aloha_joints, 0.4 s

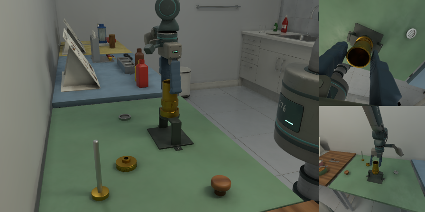R joints 8 37 108 -1 35 155, 554 -73 176, 0 -1 -100, 32 -95 1, 61. Torso joints 243. Base. Camera 639 797 443, -7 -93 -36, -100 7 0
[0.132, 0.648, 1.878, -0.023, 0.610, 2.703, 0.68, 0.243, 0.000, 0.000, 0.000]

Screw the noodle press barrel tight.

[0.102, 0.670, 1.833, -0.010, 0.620, 1.788, 0.68, 0.243, 0.000, 0.000, 0.000]
